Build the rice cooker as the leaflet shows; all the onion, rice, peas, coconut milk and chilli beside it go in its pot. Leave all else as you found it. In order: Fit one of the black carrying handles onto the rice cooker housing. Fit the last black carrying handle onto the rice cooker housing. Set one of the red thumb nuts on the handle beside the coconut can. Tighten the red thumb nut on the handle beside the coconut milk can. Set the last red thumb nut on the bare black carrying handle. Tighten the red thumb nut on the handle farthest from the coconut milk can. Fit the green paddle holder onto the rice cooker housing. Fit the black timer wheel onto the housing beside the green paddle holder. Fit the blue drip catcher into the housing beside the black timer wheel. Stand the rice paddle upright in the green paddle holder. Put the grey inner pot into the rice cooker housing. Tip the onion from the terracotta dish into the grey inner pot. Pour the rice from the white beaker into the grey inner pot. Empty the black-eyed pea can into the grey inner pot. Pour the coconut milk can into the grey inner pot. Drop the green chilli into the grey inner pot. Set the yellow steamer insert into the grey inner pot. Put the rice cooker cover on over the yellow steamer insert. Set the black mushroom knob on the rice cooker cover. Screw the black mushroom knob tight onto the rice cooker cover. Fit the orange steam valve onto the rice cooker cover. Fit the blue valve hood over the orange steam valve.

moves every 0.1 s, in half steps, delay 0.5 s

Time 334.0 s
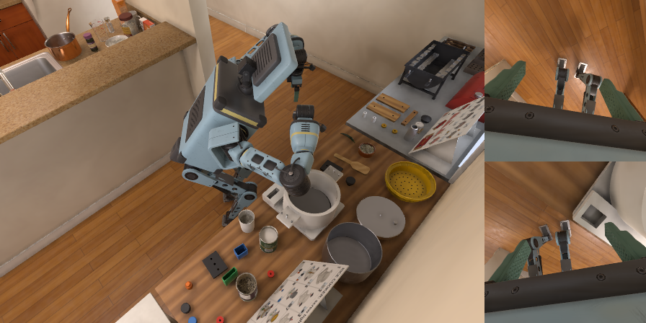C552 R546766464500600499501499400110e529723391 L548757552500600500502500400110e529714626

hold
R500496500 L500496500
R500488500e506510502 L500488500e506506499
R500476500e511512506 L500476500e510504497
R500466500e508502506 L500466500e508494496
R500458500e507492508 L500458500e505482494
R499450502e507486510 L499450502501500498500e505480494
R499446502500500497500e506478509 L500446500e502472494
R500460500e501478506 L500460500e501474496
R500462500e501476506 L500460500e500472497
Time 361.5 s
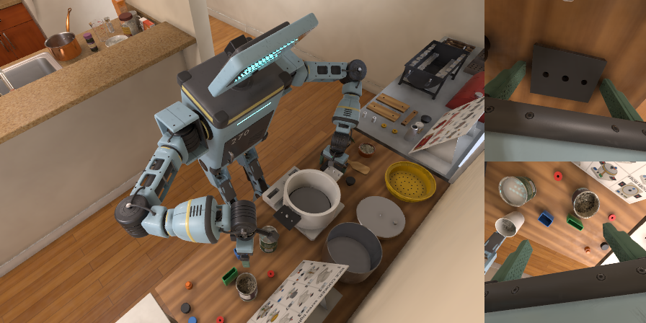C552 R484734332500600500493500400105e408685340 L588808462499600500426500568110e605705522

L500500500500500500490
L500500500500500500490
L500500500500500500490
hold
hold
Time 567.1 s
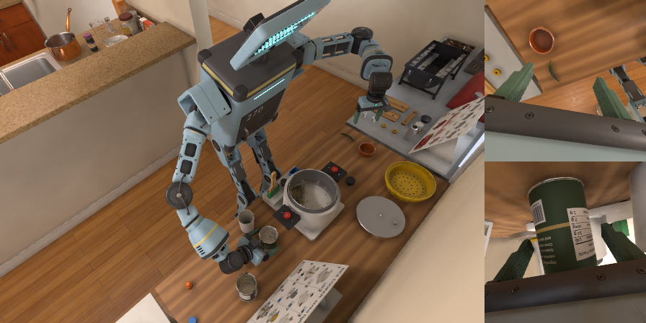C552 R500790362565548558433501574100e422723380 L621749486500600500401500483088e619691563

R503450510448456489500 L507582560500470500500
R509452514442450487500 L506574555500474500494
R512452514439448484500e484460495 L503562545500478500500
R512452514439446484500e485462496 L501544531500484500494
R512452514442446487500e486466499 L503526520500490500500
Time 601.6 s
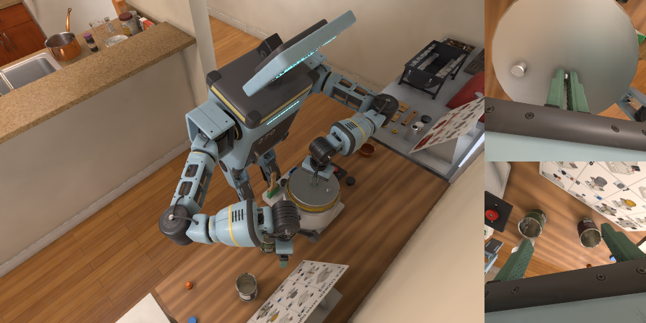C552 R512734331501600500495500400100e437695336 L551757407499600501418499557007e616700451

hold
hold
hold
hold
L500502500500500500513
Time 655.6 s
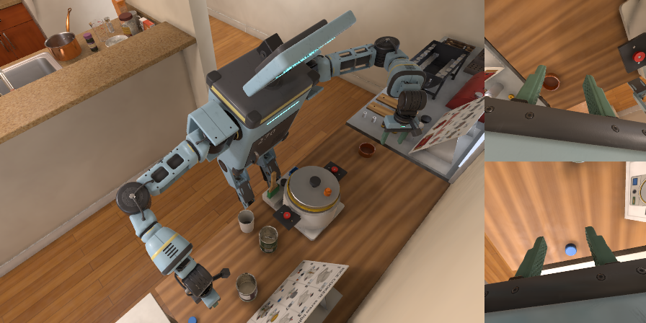C552 R442781302500600499567499426058e400692357 L631734439500600500400500504056e632679517

R489504492
R495502496
hold
hold
hold
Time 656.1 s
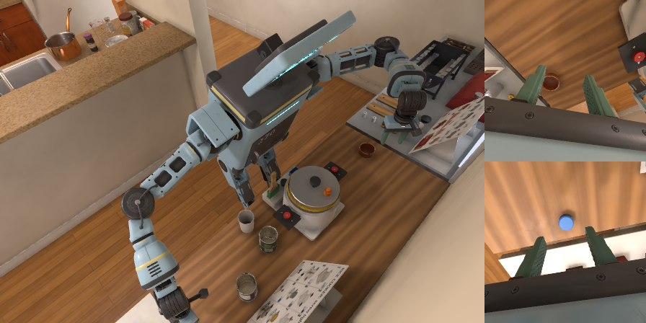C552 R428786291500600499567500426058e403695354 L631734439500600500400500504056e632679517

hold
hold
R500508500
R500518500
R502534501
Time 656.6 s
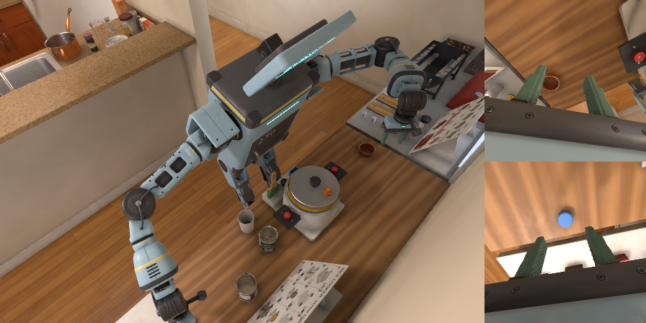C552 R427786291499600499567500426058e403695354 L631734439500600500400500504056e632679517

R502548501
R500558500
R500562500
R500554500
R500542500
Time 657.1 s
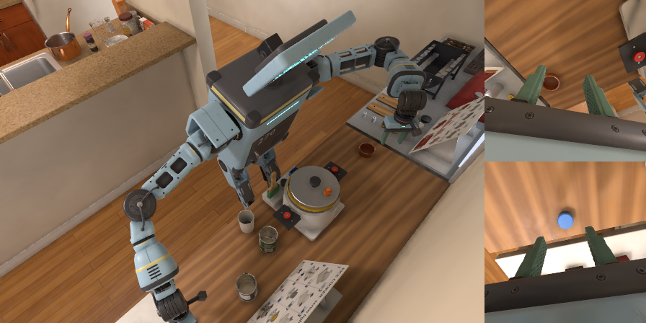C552 R427790291499600499567500426058e404696353 L631734439500600500400500504056e632679517

R500528500
R500520500
hold
R500502500
R500500500
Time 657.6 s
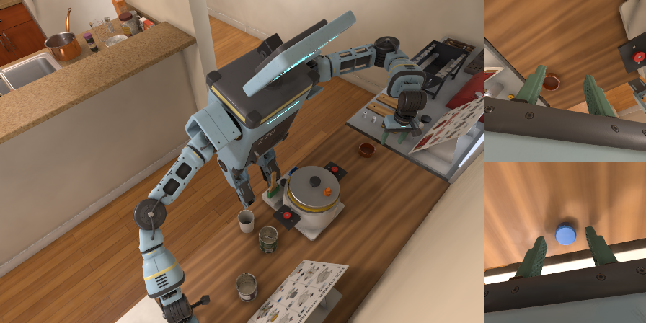C552 R427805291499600499568500426058e410703350 L631734439500600500400500504056e632679517

R500500500500500500460
R500500500500500500460
R500500500500500500460
R500500500500500500465
hold
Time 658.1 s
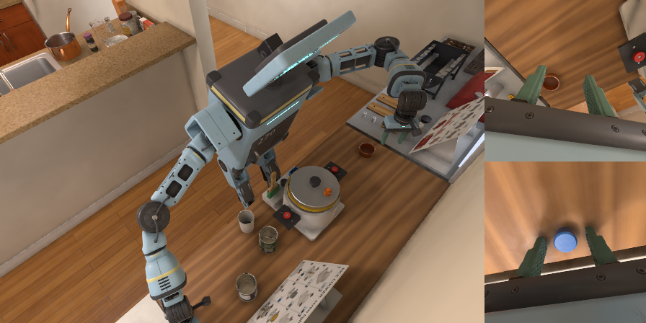C552 R427807291499600499568500426058e411705349 L631734439500600500400500504056e632679517

hold
hold
hold
hold
R500490500
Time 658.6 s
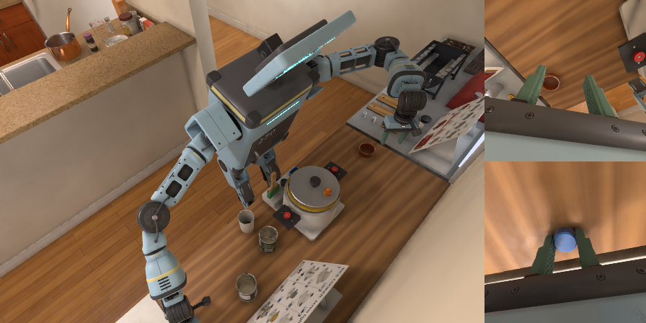C552 R427807291499600499568500426030e411705349 L631734439500600500400500504056e632679517

R502476501
R506454505
R516440512
R535436527
R556440542
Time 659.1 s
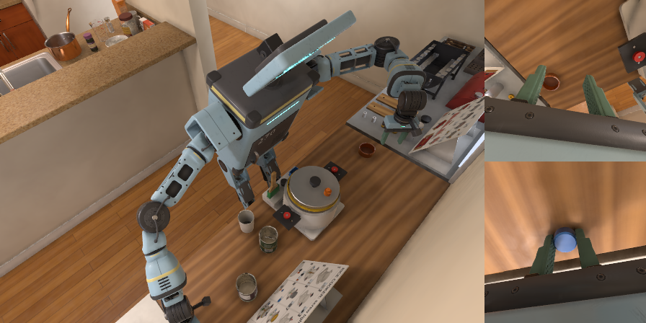C552 R427807291499600499568500426030e411704350 L631734439500600500400500504056e632679517

R567444554
R571446556
R572448557
R573448556
R575450557
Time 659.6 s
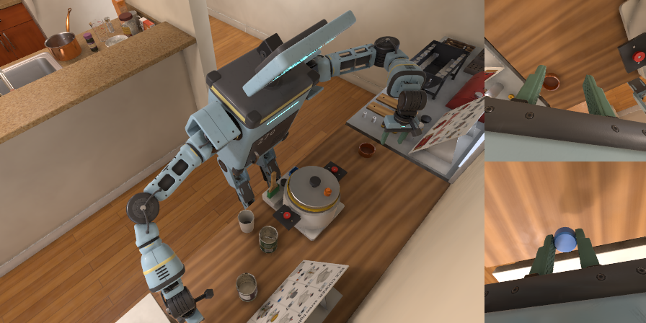C552 R435792296499600499568499426030e403696354 L631734439500600500400500504056e632679517

R574452558
R574456558
R578460559
R580464560
R580466560
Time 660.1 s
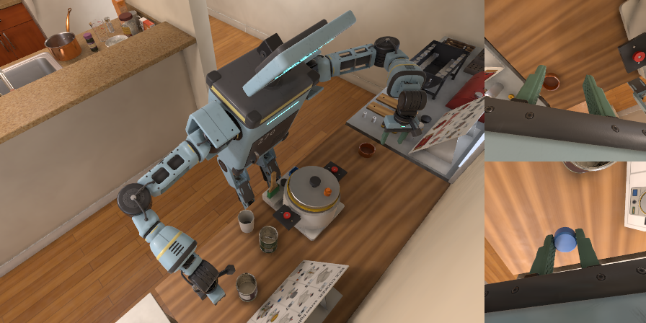C552 R455778312500600499567499426030e400692356 L631734439500600500400500504056e632679517

R581466562e541510469
R580468563
R580468560
R580470563
R580468560
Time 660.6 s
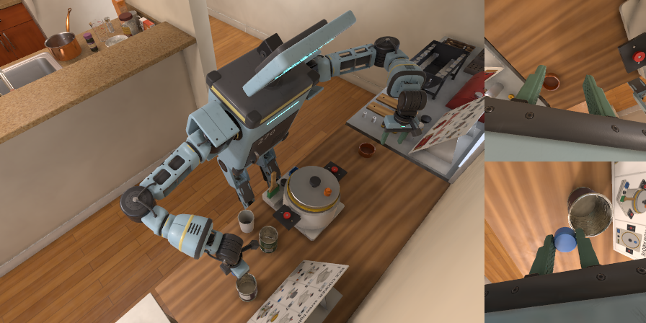C552 R473768326500600499567499426030e403693354 L631734439500600500400500504056e632679517

R580468563
R579468562
R580466563e594504468
R581468562500498500500
R580468560
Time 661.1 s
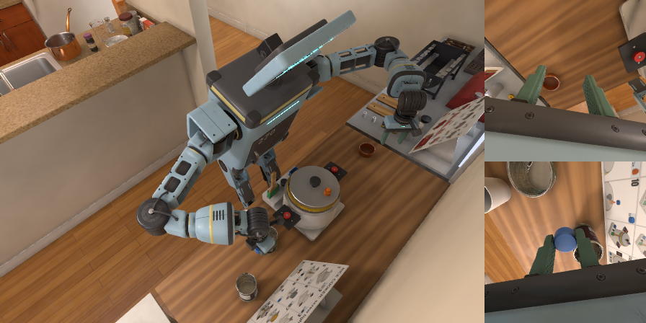C552 R496759343501600499567499426030e417697345 L631734439500600500400500504056e632679517

R580468560
R579468562
R579468562
R580468563e610484511
R581468562
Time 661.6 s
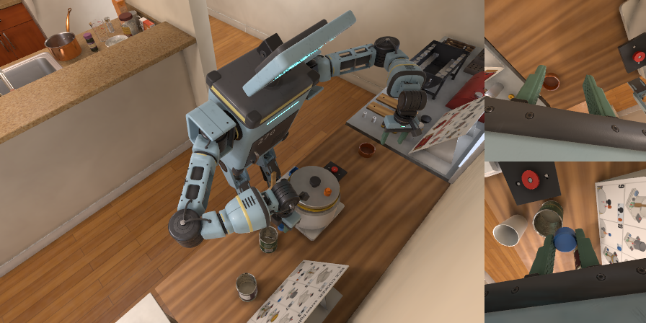C552 R520750362501600500568500426030e448700335 L631734439500600500400500504056e632679517

R580468560
R579468562
R577468561e591464536
R570472553e576450535
R559476545e562460534
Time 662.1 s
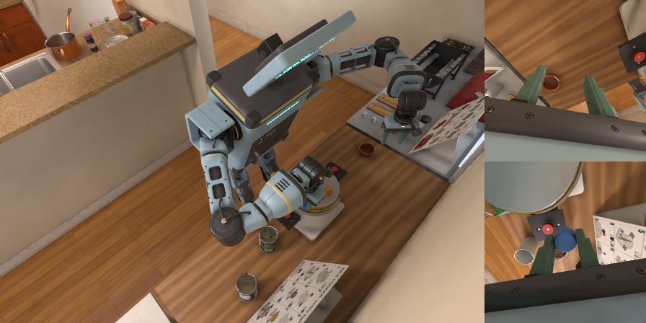C552 R542741379500600500568500426030e478697337 L631734439500600500400500504056e632679517

R540484533
R526490519
R511496508
hold
hold
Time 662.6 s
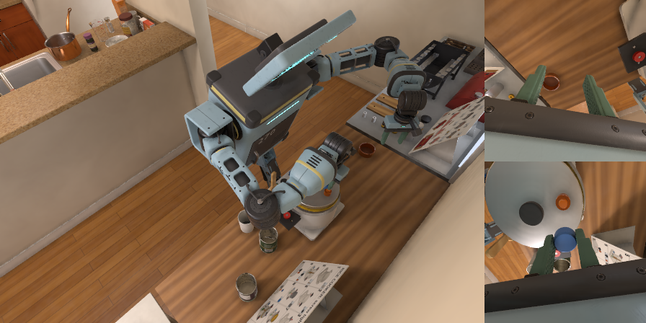C552 R561733394500600501568500426030e501689346 L631734439500600500400500504056e632679517

hold
hold
hold
hold
hold
